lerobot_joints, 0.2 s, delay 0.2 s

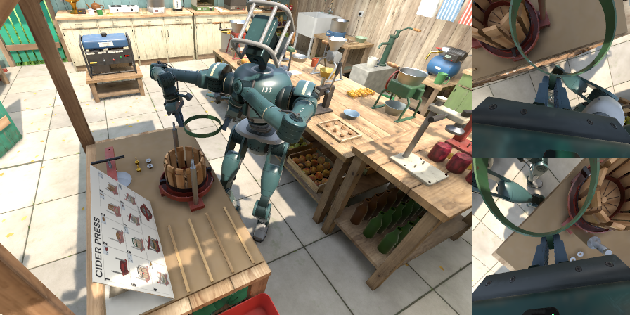R joints 90 82 -73 131 -68 96 -58, 300 -279 227, -7 20 -98, 94 34 1, 12. L joints 96 5 -79 129 -95 84 56, 230 -86 230, 13 -32 -94, -94 -35 -1, 12. Torso joints 380. Base. Camera 1095 348 846, -71 -30 -64, -42 90 5
{"right_j1.pos": 89.8, "right_j2.pos": 81.7, "right_j3.pos": -72.9, "right_j4.pos": 130.9, "right_j5.pos": -68.2, "right_j6.pos": 96.0, "right_j7.pos": -58.0, "right_grip.pos": 10, "left_j1.pos": 96.4, "left_j2.pos": 5.0, "left_j3.pos": -78.6, "left_j4.pos": 129.0, "left_j5.pos": -94.8, "left_j6.pos": 84.1, "left_j7.pos": 55.7, "left_grip.pos": 10, "t1.pos": 379.6, "forward.pos": 0.0, "left.pos": 0.0, "turn_left.pos": 0.0}

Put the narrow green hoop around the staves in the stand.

{"right_j1.pos": 94.3, "right_j2.pos": 60.6, "right_j3.pos": -77.2, "right_j4.pos": 116.4, "right_j5.pos": -69.5, "right_j6.pos": 97.5, "right_j7.pos": -61.6, "right_grip.pos": 0, "left_j1.pos": 97.1, "left_j2.pos": 15.4, "left_j3.pos": -75.6, "left_j4.pos": 131.8, "left_j5.pos": -91.7, "left_j6.pos": 87.1, "left_j7.pos": 58.6, "left_grip.pos": 0, "t1.pos": 378.3, "forward.pos": 0.1, "left.pos": 0.0, "turn_left.pos": 0.0}
